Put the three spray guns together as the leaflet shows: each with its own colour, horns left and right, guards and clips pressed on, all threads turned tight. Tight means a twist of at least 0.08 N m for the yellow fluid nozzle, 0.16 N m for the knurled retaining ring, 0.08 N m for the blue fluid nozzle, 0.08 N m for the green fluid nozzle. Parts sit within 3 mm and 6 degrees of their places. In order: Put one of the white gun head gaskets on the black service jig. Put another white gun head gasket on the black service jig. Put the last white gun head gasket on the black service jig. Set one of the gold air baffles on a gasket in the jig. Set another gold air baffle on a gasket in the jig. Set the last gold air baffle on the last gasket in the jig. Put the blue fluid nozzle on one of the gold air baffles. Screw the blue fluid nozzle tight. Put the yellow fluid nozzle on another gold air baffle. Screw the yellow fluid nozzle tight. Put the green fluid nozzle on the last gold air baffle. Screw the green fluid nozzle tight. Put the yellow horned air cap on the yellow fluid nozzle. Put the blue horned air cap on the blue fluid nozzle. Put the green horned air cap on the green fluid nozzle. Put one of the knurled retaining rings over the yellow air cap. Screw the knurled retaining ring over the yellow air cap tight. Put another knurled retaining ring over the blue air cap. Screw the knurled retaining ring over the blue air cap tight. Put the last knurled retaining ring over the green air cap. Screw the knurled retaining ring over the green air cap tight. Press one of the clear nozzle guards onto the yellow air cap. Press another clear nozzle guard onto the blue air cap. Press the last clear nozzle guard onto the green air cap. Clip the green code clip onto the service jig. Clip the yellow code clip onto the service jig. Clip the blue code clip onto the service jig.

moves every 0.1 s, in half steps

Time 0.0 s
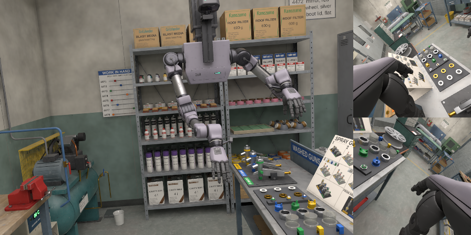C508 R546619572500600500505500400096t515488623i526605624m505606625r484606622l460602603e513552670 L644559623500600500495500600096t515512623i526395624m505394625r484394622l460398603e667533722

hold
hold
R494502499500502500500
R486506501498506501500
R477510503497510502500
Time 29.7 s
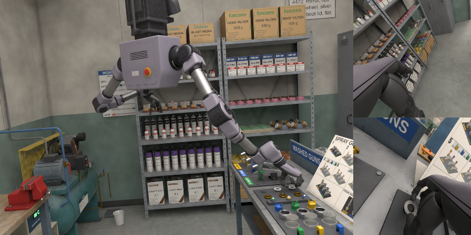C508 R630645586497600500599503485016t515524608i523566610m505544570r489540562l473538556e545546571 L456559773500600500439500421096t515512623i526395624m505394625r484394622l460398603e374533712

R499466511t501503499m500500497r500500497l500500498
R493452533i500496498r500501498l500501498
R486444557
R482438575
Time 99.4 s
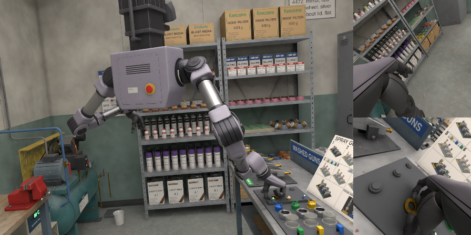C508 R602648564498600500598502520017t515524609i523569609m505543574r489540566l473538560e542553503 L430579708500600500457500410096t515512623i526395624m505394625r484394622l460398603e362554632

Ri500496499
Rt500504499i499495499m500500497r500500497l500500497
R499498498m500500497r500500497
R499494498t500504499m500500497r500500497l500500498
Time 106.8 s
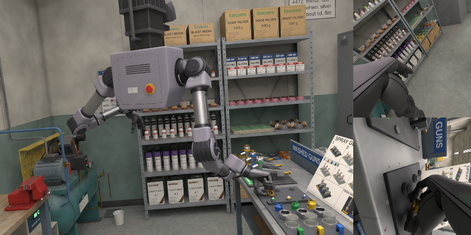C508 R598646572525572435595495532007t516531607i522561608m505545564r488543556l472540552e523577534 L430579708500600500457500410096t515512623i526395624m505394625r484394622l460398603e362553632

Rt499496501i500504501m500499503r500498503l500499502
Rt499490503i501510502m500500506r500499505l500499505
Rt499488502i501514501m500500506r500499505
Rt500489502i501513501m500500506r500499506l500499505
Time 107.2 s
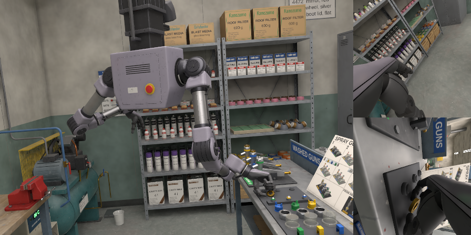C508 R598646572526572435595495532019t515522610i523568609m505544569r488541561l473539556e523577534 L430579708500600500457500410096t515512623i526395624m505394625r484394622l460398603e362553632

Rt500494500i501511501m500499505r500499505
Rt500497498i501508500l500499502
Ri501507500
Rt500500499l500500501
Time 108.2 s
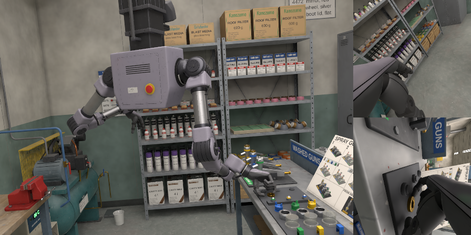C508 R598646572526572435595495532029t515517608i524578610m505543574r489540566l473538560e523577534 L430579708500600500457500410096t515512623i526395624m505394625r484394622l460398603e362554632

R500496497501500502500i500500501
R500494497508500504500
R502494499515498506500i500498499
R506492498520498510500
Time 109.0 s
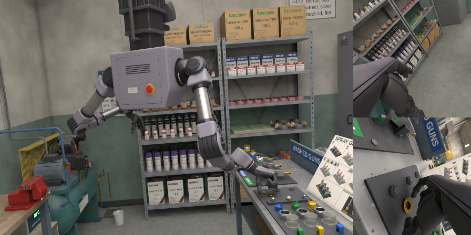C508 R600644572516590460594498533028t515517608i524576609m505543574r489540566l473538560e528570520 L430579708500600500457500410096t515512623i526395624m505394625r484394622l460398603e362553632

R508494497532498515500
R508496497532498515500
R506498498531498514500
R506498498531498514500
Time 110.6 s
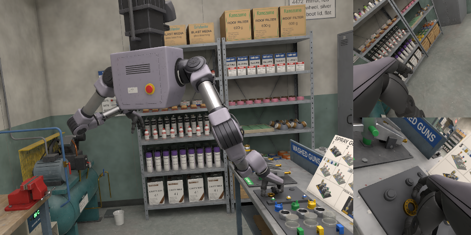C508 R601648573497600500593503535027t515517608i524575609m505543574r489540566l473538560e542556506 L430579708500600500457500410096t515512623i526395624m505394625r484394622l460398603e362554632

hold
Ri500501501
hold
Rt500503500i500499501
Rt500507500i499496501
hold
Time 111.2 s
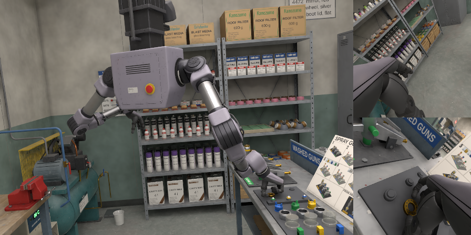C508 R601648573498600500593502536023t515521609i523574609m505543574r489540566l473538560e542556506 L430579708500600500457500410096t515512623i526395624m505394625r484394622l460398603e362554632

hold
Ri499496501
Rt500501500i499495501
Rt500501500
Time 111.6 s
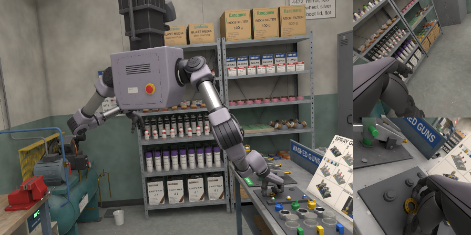C508 R601648573498600500593502536018t515524609i523571610m505543574r489540566l473538560e542556506 L430579708500600500457500410096t515512623i526395624m505394625r484394622l460398603e362554632

R498504497t500502500i499495500
Ri499495500
Rt500498500i500499500
Rt501501499i500497499m500500499r500500499l500500499
Rt501505498i500494498m500500497r500500497l500500497
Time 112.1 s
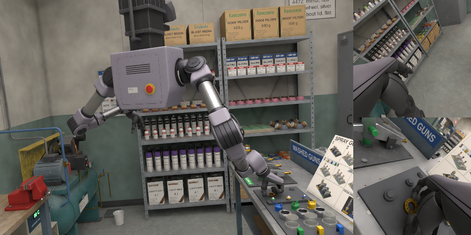C508 R601648573497600500593502536017t516524608i523569609m505543574r489540565l473538559e542556506 L430579708500600500457500410096t515512623i526395624m505394625r484394622l460398603e362554632

Rt501507497i500492497
R499498498t500506498m500500497r500500497
R499492498t500507498i499492498m500500497r500500497l500500498
R500480500m500500497l500500498
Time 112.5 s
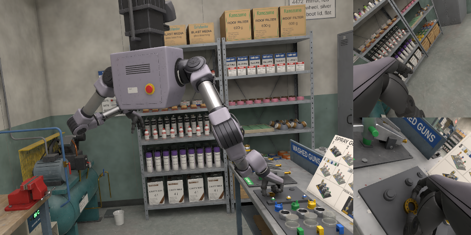C508 R601647573497600499593503535016t515525608i523568609m505543569r489541561l473538556e543556505 L430579708500600500457500410096t515512623i526395624m505394625r484394622l460398603e362554632

R500470503t501508498m500500497r500500497l500500498
R501462517i499492497m500500497l500500498
R502454534m500500497r500501497l500501498
R504444553
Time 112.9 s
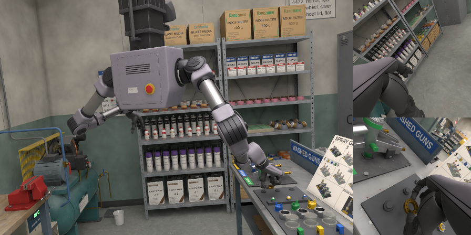C508 R601638578497600499593503535015t515525608i523568610m505543566r488541558l473538553e546552503 L430579708500600500457500410096t515512623i526395624m505394625r484394622l460398603e362553632

R505440565m500500497r500501498l500501498
R505436578
R506436582m500501498r500501498l500501498
R505438588
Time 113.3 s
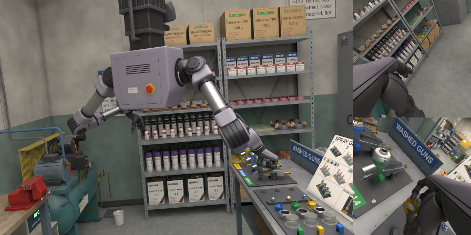C508 R602624595497600499593503535016t515525608i523568610m505544563r488542556l472539551e549557510 L430579708500600500457500410096t515512623i526395624m505394625r484394622l460398603e362554632

R505440590
R504446589
R505450588
R506462582
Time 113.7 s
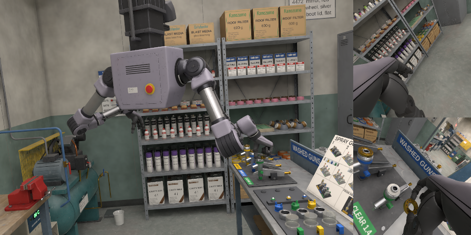C508 R603613614497600500593503536016t515525608i523568610m505544563r488542555l472540551e547570528 L430579709500600500457500410096t515512623i526395624m505394625r484394622l460398603e362554632

R504474570
R505486558
R503498546
R501514524
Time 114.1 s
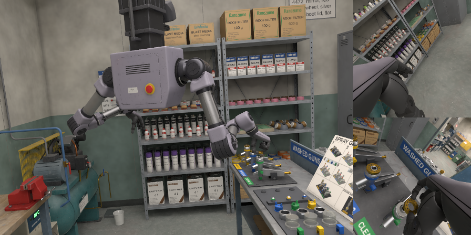C508 R604611626497600499593503536016t515525608i523568610m505544563r488542555l472540551e544577546 L430579708500600500457500410096t515512623i526395624m505394625r484394622l460398603e362554632

R501522507
R502516499
hold
hold
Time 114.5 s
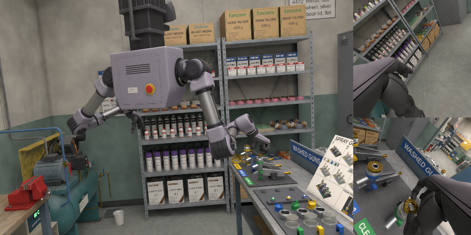C508 R604613626497600499593503536016t515525608i523568610m505544563r488542555l472540551e542578547 L430579708500600500457500410096t515512623i526395624m505394625r484394622l460398603e362554632

hold
hold
R497504500
R497510500
R497512500
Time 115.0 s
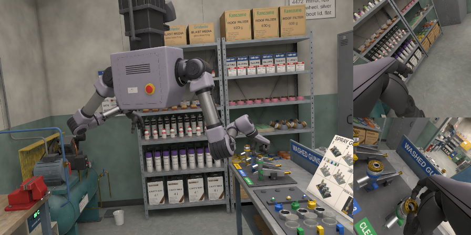C508 R604615626497600499593503536016t515525608i523568610m505544563r488542555l472540551e541578547 L430579708500600500457500410096t515512623i526395624m505394625r484394622l460398603e362554632

R500510500
R500510500
R500512500
R500512500
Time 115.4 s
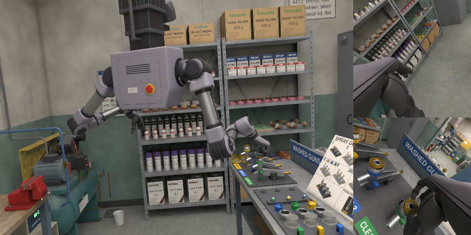C508 R604617626497600500593503536016t515525608i523567609m505544563r488542555l472540551e541579547 L430579708500600500457500410096t515512623i526395624m505394625r484394622l460398603e362554632

R500510500
R499498498
hold
R500500500
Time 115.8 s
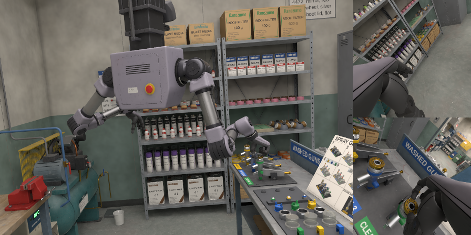C508 R604617626497600500593503536016t515525608i523567609m505544563r488542555l472540551e540579547 L430579708500600500457500410096t515512623i526395624m505394625r484394622l460398603e362554632

hold
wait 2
Rt501504499i500495498
R500502500t500501500i500499500
Rt500499500i500501500
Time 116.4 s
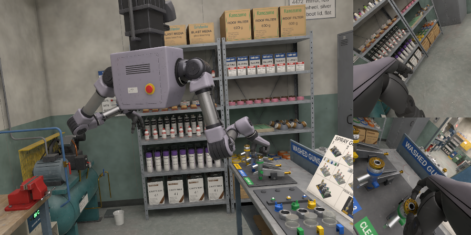C508 R604617626497600499593503536017t515524608i523567609m505544563r488542555l472540551e540579547 L430579708500600500457500410096t515512623i526395624m505394625r484394622l460398603e362554632

hold
R500498500t500499500i500501500
R500494500t500498500i500501500
R500486500t500494501i501505500
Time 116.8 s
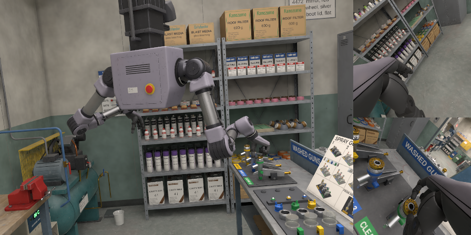C508 R604616626497600499593503535019t515522608i523569610m505544563r488542555l472540551e541579547 L430579708500600500457500410096t515512623i526395624m505394625r484394622l460398603e362554632

R500478500t501492500i501508500m500499505r500498505l500499504
R500468500t501495500m500500506r500497506l501498505
R502462496500502500500i500503500m500500506r500497507l501498506
R508468481500514500500m500500506r500500506l500499505
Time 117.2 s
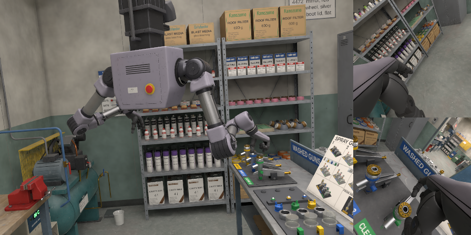C508 R604609625497600500594502534029t516516608i524577610m505544569r489539562l473537557e543578547 L430579708500600500457500410096t515512623i526395624m505394625r484394622l460398603e362553632

R515484460499526498500m500500505
R521504436499534498500m500500504
R529518417500538500500r500500501
R534532407500538500500
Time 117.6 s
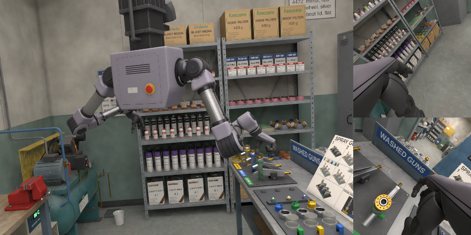C508 R609611610498600500600502508029t516516608i524577610m505544574r489540565l473537559e549573536 L430579708500600500457500410096t515512623i526395624m505394625r484394622l460398603e362553632

R533542406500536500500
R531548404498536501500
R534546404500536500500
R537540405500536500500
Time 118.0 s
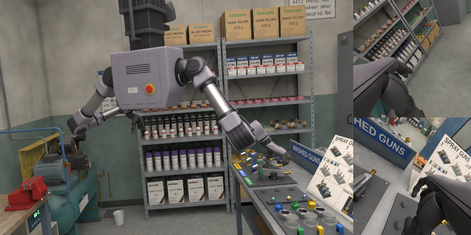C508 R617621589497600501598503481029t516516608i524577610m505544574r489540566l473537559e557562521 L430579709500600500457500410096t515512623i526395624m505394625r484394622l460398603e362553632

R536538400500536500500
R537532402500536500500
R536528400500536500500
R536526403499538498500
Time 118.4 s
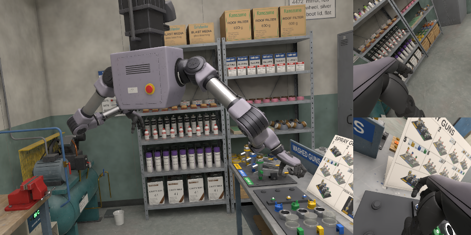C508 R625628568498600502589503455029t516516608i524577610m505544574r489540566l473537559e567548511 L430579708500600500457500410096t515512623i526395624m505394625r484394622l460398603e362553632

R532526408499538498500
R526528423500536500500
R520526441498532501500
R511526469498520501500
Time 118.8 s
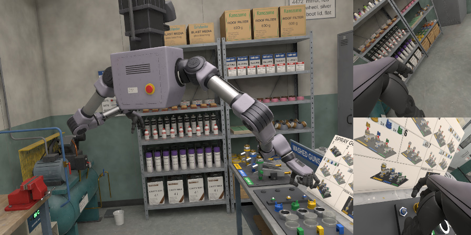C508 R630634552498600502575503434029t516516608i524577610m505544574r489540566l473537559e570543510 L430579708500600500457500410096t515512623i526395624m505394625r484394622l460398603e362553632

R503526490
R498516501
hold
hold
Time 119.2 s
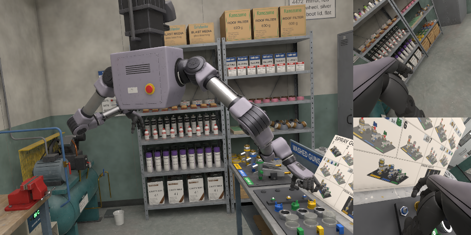C508 R630636552498600502574503433029t516516608i524577610m505544574r489540566l473537559e568547511 L430579708500600500457500410096t515512623i526395624m505394625r484394622l460398603e362554632

R500514500500496500500t500504500i500498500
R501530502502492499500t500507500i500495500
R498532501
R500528500i500495500
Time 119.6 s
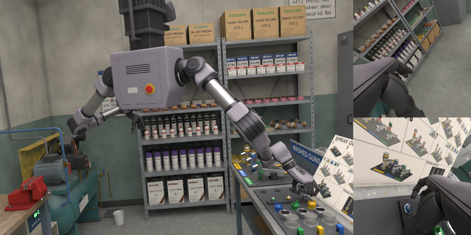C508 R630642552498600502577503436020t516522609i523572610m505544574r489540566l473537559e564552513 L430579708500600500457500410096t515512623i526395624m505394625r484394622l460398603e362554632

R500522500i500496500
R500516500t500501500
R500510500t500498500
Rt500502499i500496499m500500499r500500499l500500499
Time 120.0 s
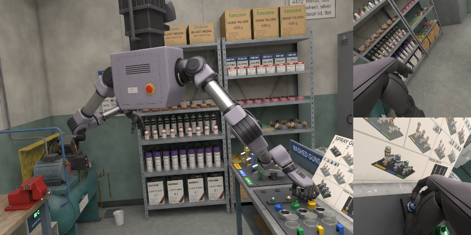C508 R631645552498600502577503436018t516523609i523568609m505544574r489540566l473537559e562556515 L430579708500600500457500410096t515512623i526395624m505394625r484394622l460398603e362554632

Rt500501500i500499500m500500501r500500501l500500501
Rt500502499i500498499m500499500r500500501l500500501
Rt499500500i500499500m500500501r500500501l500500501
Rt500503500i500496500
Rt500504501i500496501
Ri500496500
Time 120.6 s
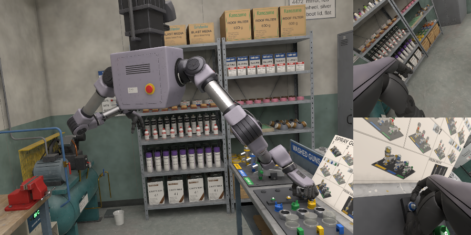C508 R631645552498600502577503436012t516527608i522564609m505544575r489540566l473537560e562556516 L430579708500600500457500410096t515512623i526395624m505394625r484394622l460398603e362554632

Rt500503500i500495500
Rt500503500i500495500
Rt500499499i500500501
Rt500501499i500499499m500500499r500500499l500500499
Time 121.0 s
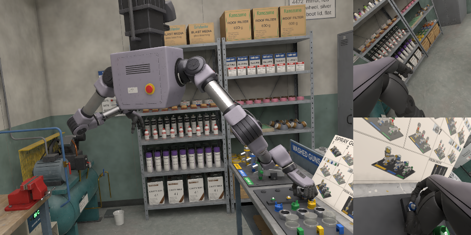C508 R631645552498600502577503436008t515528609i522560610m505544575r489540566l473537560e562556516 L430579708500600500457500410096t515512623i526395624m505394625r484394622l460398603e362553632

Rt501504497i500497497m500500497r500500497l500500498
Rt501506498i500495497l500500497
Rm500500497r500500497
R500494500498500501500t500506499i499494498m500500497r500500497l500500498
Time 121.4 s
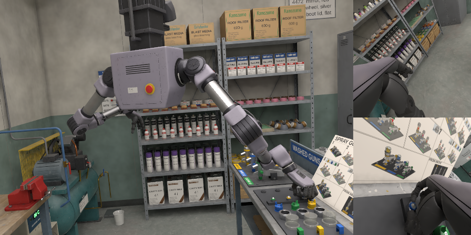C508 R631645552498600502577503436007t516530607i522560609m505544572r489540563l473537557e562556516 L430579708500600500457500410096t515512623i526395624m505394625r484394622l460398603e362554632

R500488500m500500497l500500498
R500480500i500493497m500500497r500500497l500500498
R500474500t501506498m500500497r500500497l500500498
R502462499
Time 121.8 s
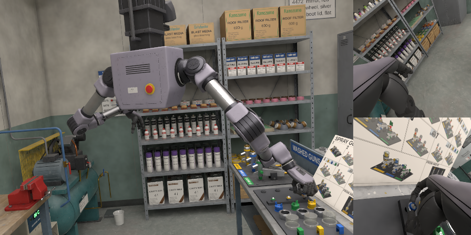C508 R630641552498600501577502436007t515530608i522560609m505544568r489540560l473537555e564552513 L430579708500600500457500410096t515512623i526395624m505394625r484394622l460398603e362553632

R500454503500498500500m500500497r500501497l500501498
R495452519500494500500
R489452541500488500500m500500497l500501498
R486454560500482500500m500501498r500501499
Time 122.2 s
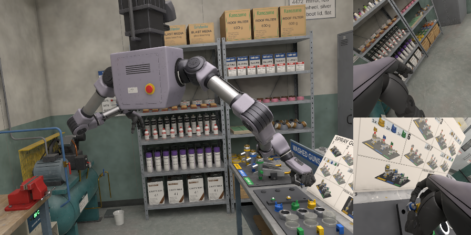C508 R629631557498600501580502440007t515530608i522560609m505544565r488541557l473538553e571543510 L430579708500600500457500410096t515512623i526395624m505394625r484394622l460398603e362553632

R483456572500478503500
R480460584500474503500m500501499r500502499l500501499
R477462594500470500500
R474466599500466500500
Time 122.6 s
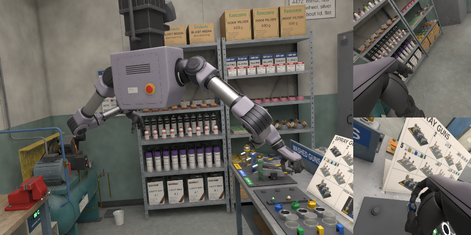C508 R625621575498600501590502457007t515530608i522560609m505545563r488543556l472539551e570548514 L430579708500600500457500410096t515512623i526395624m505394625r484394622l460398603e362554632

R475468601500464500500
R473468605502464499500
R473472605502464499500
R473476605500462500500
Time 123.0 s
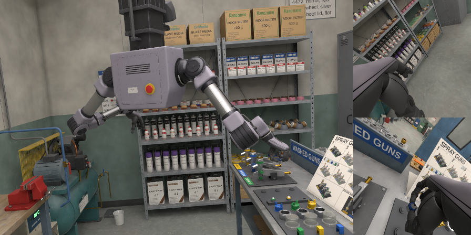C508 R619614597498600500598502482007t515530608i522560609m505545563r488543555l472540551e560564527 L430579708500600500457500410096t515512623i526395624m505394625r484394622l460398603e362554632

R475478604500462500500
R475480604501462502500
R474480607501460502500
R475482604500462500500
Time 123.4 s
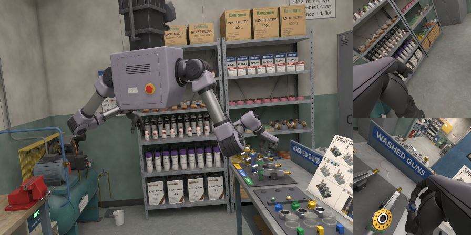C508 R613610620497600499599503512007t515530608i522560609m505545563r488543555l472540551e551576547 L430579708500600500457500410096t515512623i526395624m505394625r484394622l460398603e362554632

R474484607500464500500
R474488607502466499500
R475490604502468499500
R477494594500472500500
